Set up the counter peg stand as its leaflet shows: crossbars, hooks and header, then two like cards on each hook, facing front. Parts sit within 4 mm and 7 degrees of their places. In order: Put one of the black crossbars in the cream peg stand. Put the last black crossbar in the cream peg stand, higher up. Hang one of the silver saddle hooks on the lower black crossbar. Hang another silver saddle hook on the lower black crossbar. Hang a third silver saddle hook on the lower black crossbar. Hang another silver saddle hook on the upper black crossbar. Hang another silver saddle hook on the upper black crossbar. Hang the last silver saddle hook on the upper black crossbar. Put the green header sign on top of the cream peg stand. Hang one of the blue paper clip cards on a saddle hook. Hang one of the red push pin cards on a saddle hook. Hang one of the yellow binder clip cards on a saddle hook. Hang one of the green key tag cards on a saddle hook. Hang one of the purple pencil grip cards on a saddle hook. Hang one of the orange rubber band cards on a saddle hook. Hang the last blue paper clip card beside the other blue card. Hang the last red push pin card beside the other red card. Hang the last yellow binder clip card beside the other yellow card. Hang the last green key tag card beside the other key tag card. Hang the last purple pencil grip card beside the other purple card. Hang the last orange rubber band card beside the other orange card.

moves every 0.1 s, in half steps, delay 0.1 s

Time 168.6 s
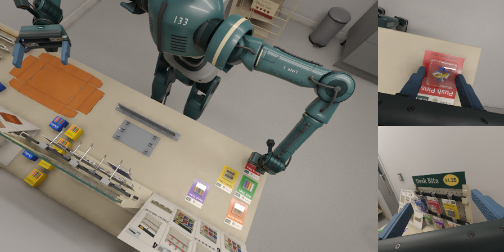C566 R407618339519498402402499481110e386621468 L598720298512597520588499452058e614608329

hold
L500500500500500500496
hold
L500500500500500500496
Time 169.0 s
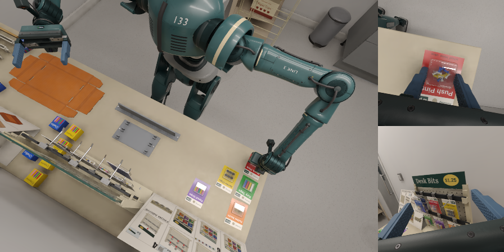C566 R407618339519498402402499481110e386621468 L598720298512597520588499452050e614608329

hold
hold
L500500500500500500496
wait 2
L496480501492500506500
L487460499482500509500
L464448490474500512500
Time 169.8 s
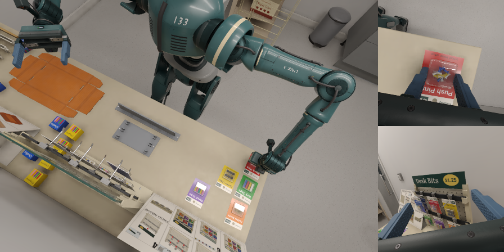C566 R407618339519499402402499481110e386621468 L598717298510598516588499452049e615604334

L439448481471500514500e515476548
L416458472472500516500
L402468465474500515500
L396474463476500514500
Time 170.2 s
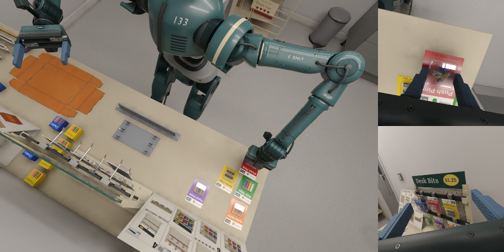C566 R407618339519498402402499481110e386621468 L586708295501600497588498452049e617601340

L395476462476500514500
L395474462476500514500
L393474463476500514500
L395472465473500513500
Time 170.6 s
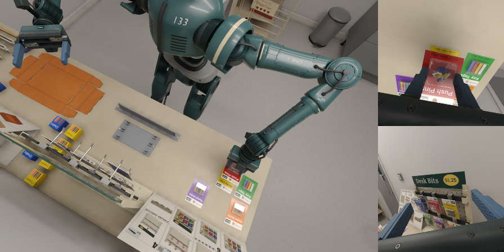C566 R407618339519498402402499481110e386621468 L563702286491597479588498453049e616605335

L394470467473500513500
L393468473474498515500
L395468479472498516500
L393464484469500516500
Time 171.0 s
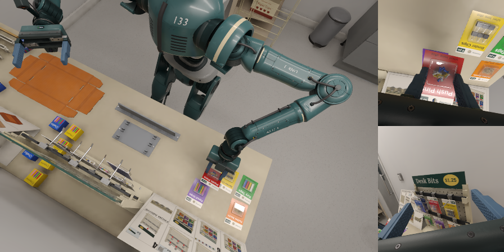C566 R407618339519499402402499481110e386621468 L537695279480589458589498454049e611615323

L394460489469500516500
L394456496471500517500
L396456502471500517500
L397454508468500517500
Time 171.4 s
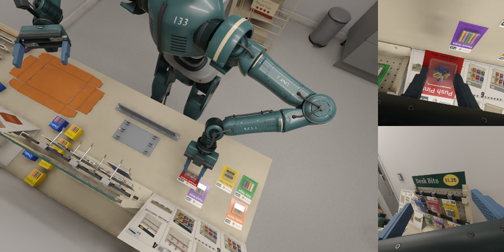C566 R407618339519499402402499481110e386621468 L516687278471576442589498454049e603622314

L399452514468500517500e418548442
L400452516468500517500
L398450517468500517500
L401452521469500516500
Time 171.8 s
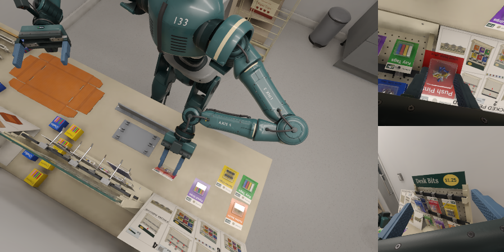C566 R407618339519499402402499481110e386621468 L494676280463556426589499455049e586632302

L401450521468500517500e386544470
L401450521467500515500e386538477
L405450520468500514500e389530488
L421460519474500512500e408522496
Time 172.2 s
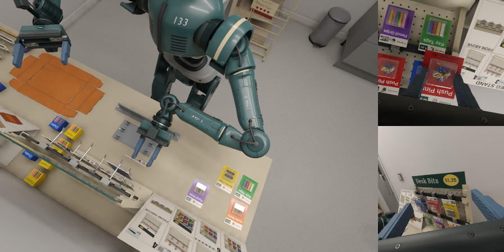C566 R407618339519499402402499481110e386621468 L472665285458531415589499455049e561643295

L442470514481500511500e435512500
L468484507
L491494501497500502500
hold
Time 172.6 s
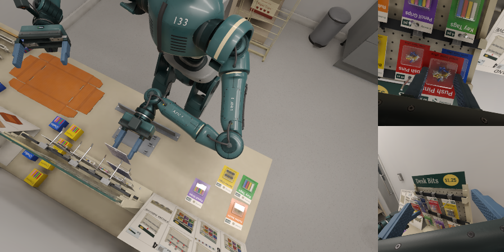C566 R407618339519498402402499481110e386621468 L459659288457516411590499456049e546646295

hold
L472502512
L443502523
L431500527498500501500e426510511
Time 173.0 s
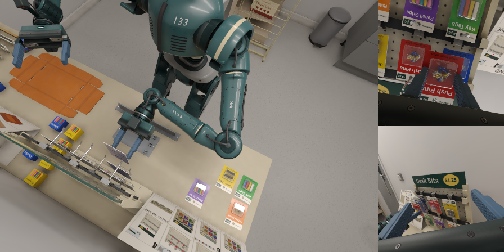C566 R407618339519499402402499481110e386621468 L457659289456515411590500456049e543647295

L437500525e431504512
L454500514
L474500501
L485502488
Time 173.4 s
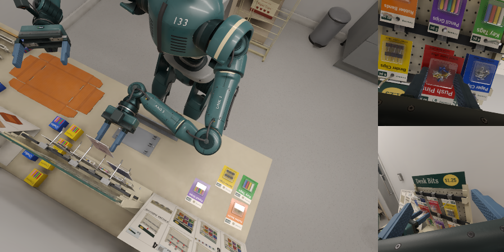C566 R407618339519498402402499481110e386621468 L444659293457514411590500456049e529648298

L489506483
L489508481
L490508478
L491506479
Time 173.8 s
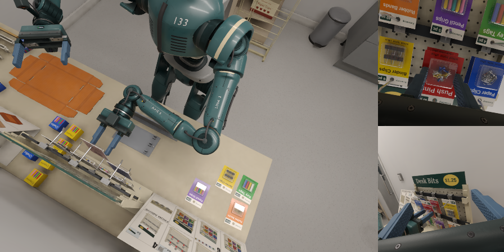C566 R407618339519498402402499481110e386621468 L441660290456514411590500456049e528648298

L492502484
L496500491
hold
hold
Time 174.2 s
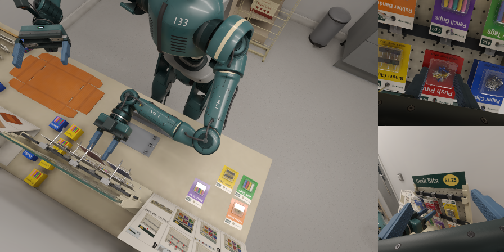C566 R407618339519498402402499481110e386621468 L439661287456514411590500456049e528648298

hold
L500500500500500500511
hold
hold
hold
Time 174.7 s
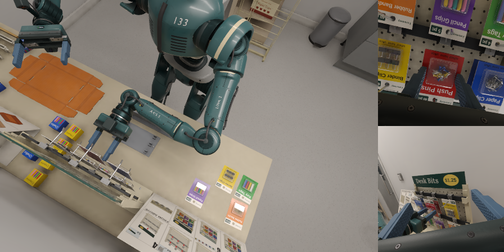C566 R407618339519498402402499481110e386621468 L439661287456514411590500456060e528648298

L505500511
L515500533e498502501
L535506549503502498500e508506502
L558516550511500495500e526512499
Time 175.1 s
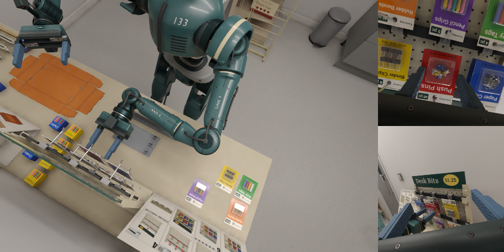C566 R407618339519499402402499481110e386621468 L441661290456514411590500456060e528649298

L575530534521500491500e550512496
L583540505527500487500e574502489
L585546484532500483500e593494488
L587548478532500483500e601486493
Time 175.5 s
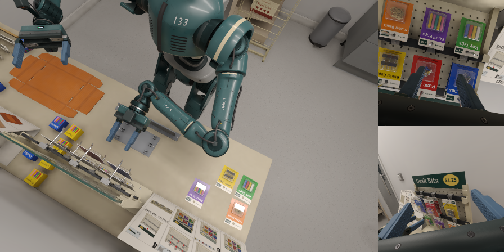C566 R407618339519498402402499481110e386621468 L456666297457529415589500455060e539650297

L587548478532500483500e602478497
L587548478532500483500e603472503
L586546481532500483500e602466509
L587544483532500483500e599458516
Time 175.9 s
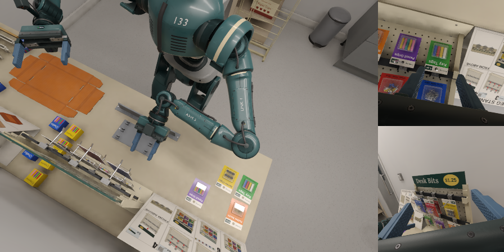C566 R407618339519498402402499481110e386621468 L475677292462554425589499454060e562646296

L587544483532500483500
L588544484532502483500
L589542486532502483500
L590538488532500483500
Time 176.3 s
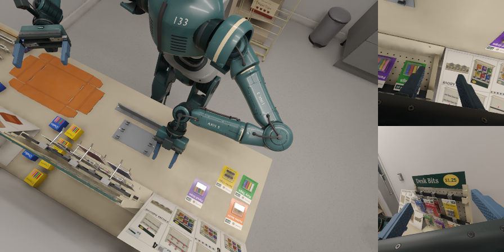C566 R407618339519498402402499481110e386621468 L497688288471577444588499453060e587634303

L590536491532500483503
L591536492532500483500
L594536493532500483500
L594534497532500483500
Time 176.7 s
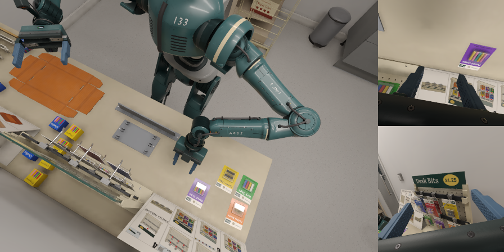C566 R407618339519498402402499481110e386621468 L514695286480590461588499453063e598626309

L595532499532500483500
L595530499532502483500
L595528499532502483500
L595528502534500482500
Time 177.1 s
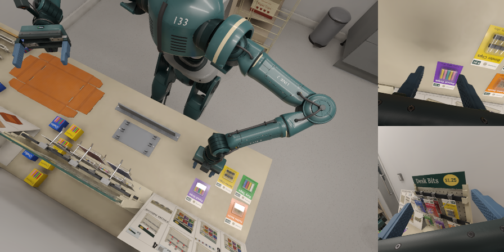C566 R407618339519498402402499481110e386621468 L537703285493599488588500452063e606619317

L595528502534500482503
L597528501532502483500
L587524500528502484500
L568518501523500487500
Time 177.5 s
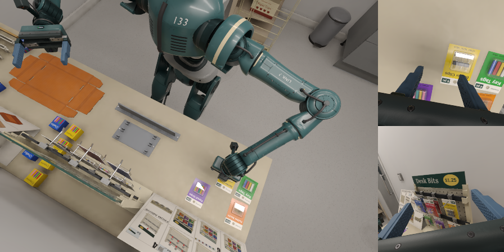C566 R407618339519498402402499481110e386621468 L556708285504599510587501451066e607618318

L543512503516500492500
L518504502
L504500499
hold
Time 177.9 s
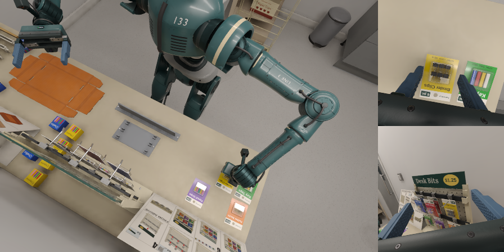C566 R407618339519498402402499481110e386621468 L566711285510597522587502451066e607619318

hold
L496522493499498498500
L494544487498496497496
L496544491498496497500
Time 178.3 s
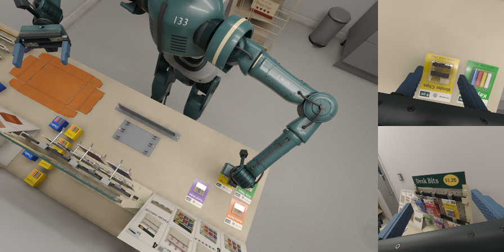C566 R407618339519498402402499481110e386621468 L565715284511597521588500453063e605621316

L498532497497498499496
L500516500498500501496
L500504500500500500500
hold
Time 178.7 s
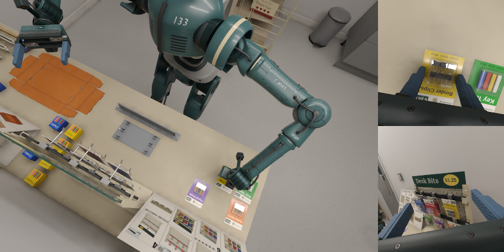C566 R407618339519498402402499481110e386621468 L565720283511597520588499453058e603623314

L500500500500500500496
hold
L501500502500500500496
hold
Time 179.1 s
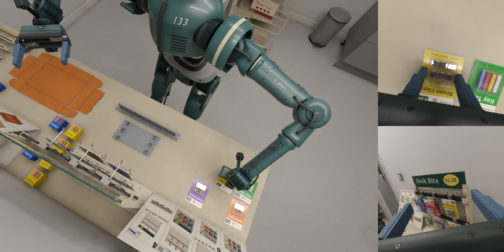C566 R407618339519498402402499481110e386621468 L565720283511597520588499453050e603623314

L500500500500500500496
hold
hold
L500500500500500500496
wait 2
L496482501492500503500
L486460500484500508500
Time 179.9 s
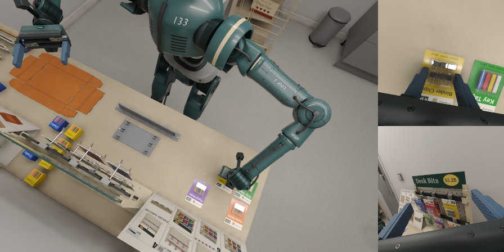C566 R407618339519498402402499481110e386621468 L565720283511597520589499453049e603623314

L466446499474500512500
L442444500468500517500
L416454501468500517500
L398464503468500517500
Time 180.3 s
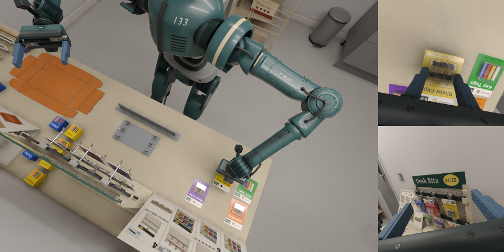C566 R407618339519498402402499481110e386621468 L556708283501600499589498454049e608616320

L390468501468500517500
L389468502469500518500
L390468504471500517500
L391466506469500516500
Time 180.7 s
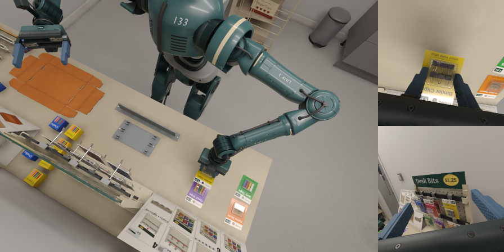C566 R407618339519498402402499481110e386621468 L532701284489596475589499454049e604621315

L392464507468500517500e454540456
L393462509468500517500
L393458509468500517500
L394460511468500517500
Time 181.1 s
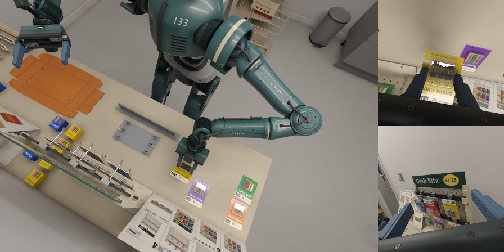C566 R407618339519498402402499481110e386621468 L508693286478586454589499454049e591631305

L395458512468500517500
L396456517469500516500
L397454518469500516500e391544469
L398452517468500517500e386538477
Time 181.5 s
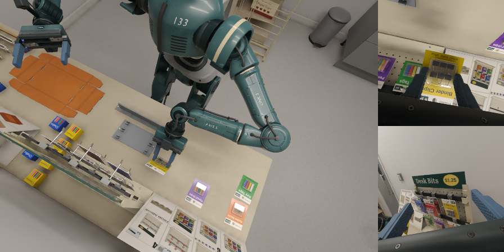C566 R407618339519499402402499481110e386621468 L488684289469571437589499455049e576640299

L400450519468500517500e386534487
L399452522468500517500e384528496
L398450520467502515500
L401450521467502515500
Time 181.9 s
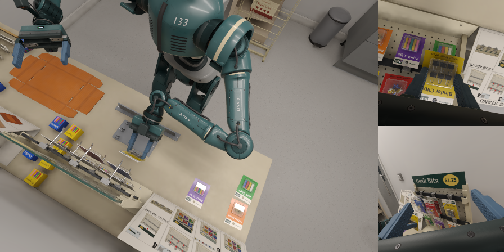C566 R407618339519499402402499481110e386621468 L466674293462550422590500456049e550647295

L401450521469500516500e393504516
L403452521469500516500e400496519
L420460520474502512500e420494520
L442470514482502509500e443492516
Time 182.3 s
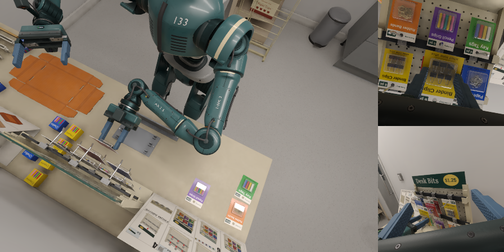C566 R407618339519498402402499481110e386621468 L441662298457522412590499456049e522649300

L470482506490500507500e472496509
hold
L500502500
hold
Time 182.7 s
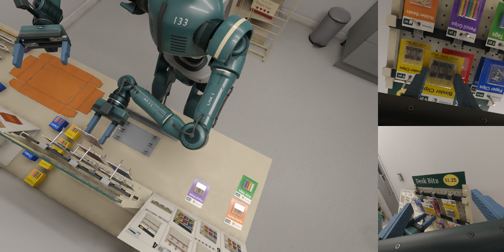C566 R407618339519498402402499481110e386621468 L436659299456515411590500456049e519648302

L495502503
L473502513
L448502523
L436502526
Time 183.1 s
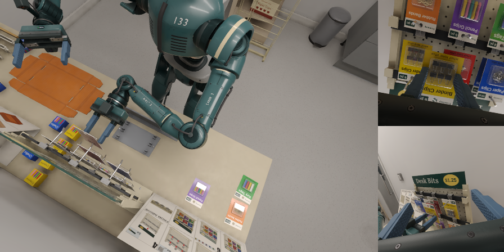C566 R407618339519499402402499481110e386621468 L432659301456515411590500456049e513649305

L437500525498500501500e443496533
L454500514
L472500502
L486502490
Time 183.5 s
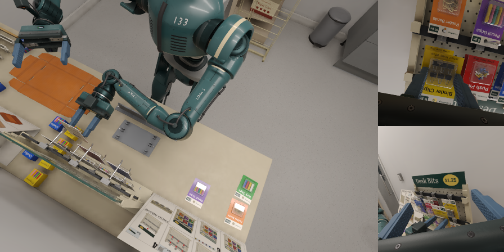C566 R407618339519498402402499481110e386621468 L420659306457514411590500456049e504649310

L489504483
L488506479
L490508478
L490506478
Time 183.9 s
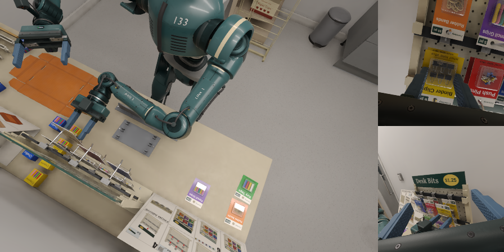C566 R407618339519498402402499481110e386621468 L418660302456514411590500456049e504648310

L492502481
L495500489
hold
hold
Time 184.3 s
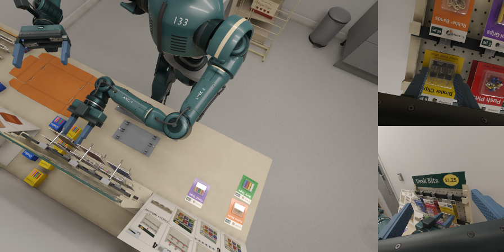C566 R407618339519498402402499481110e386621468 L416661298456514411590500456049e505648310

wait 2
L500500500499500498511
hold
L500500500500500500500
hold
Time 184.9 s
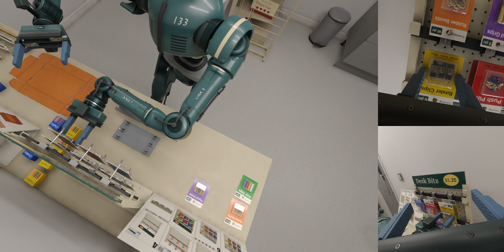C566 R407618339519498402402499481110e386621468 L416661299456514411590500456060e504648310

L506500513
L519500535e497502502
L539506548503500498500e508506497
L566514545511500495500e527516489
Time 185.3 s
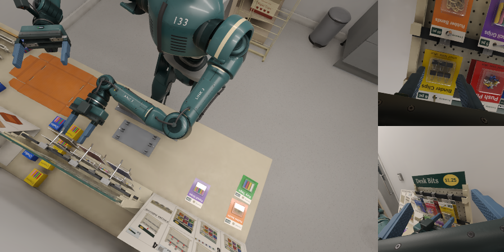C566 R407618339519499402402499481110e386621468 L418661302456514411590500456060e504649310

L588526523518500491500e554520476
L598536492523500487500e578516465
L601540471527500487500e594510461
L601542464529500486500e604506464
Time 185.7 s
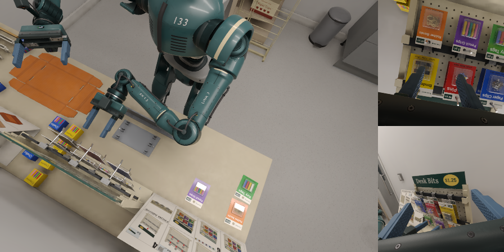C566 R407618339519498402402499481110e386621468 L435666307457528414589499455060e515652305

L602540466528500484500e610502470
L603540467526500485500e614494477
L603540467527500487500e619486483
L603540467527500487500e621478491
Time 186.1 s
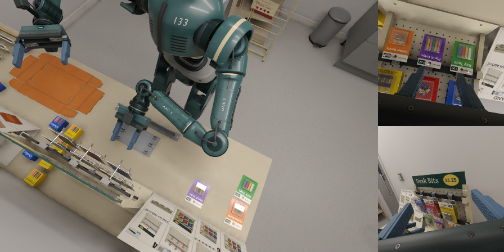C566 R407618339519498402402499481110e386621468 L460676299461552424589499454060e546651297

L602540468526500485500e620470499
L602538468528500484500e621462508
L603536470529500486500e619452517
L604536472527500487500e613444526
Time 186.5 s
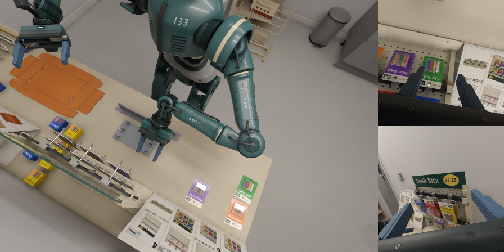C566 R407618339519498402402499481110e386621468 L480683293467568435588498453060e566646297

L605536473526500485500
L606534475528502484500
L607532477529502486500
L608532478527500487500
